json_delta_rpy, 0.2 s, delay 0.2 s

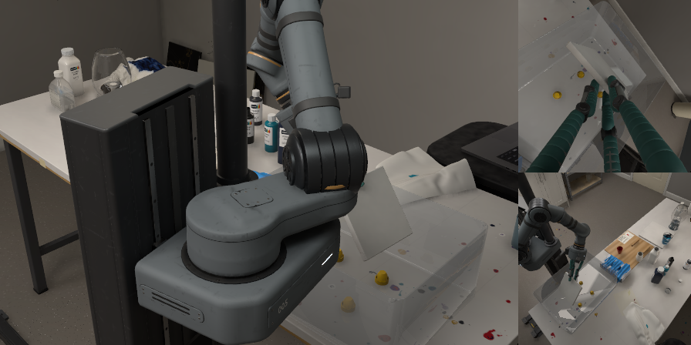R 55 414 258, 64 6 -77, 77 -16 62, 19. Base. Camera 522 -643 904, -48 74 -48, 84 54 0

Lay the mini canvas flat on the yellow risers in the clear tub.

{"arm": {"position": {"x": -20.9, "y": 0.7, "z": -22.4}, "rotation": {"roll": 1.7, "pitch": 4.0, "yaw": 1.0}, "grip": 0.08}}
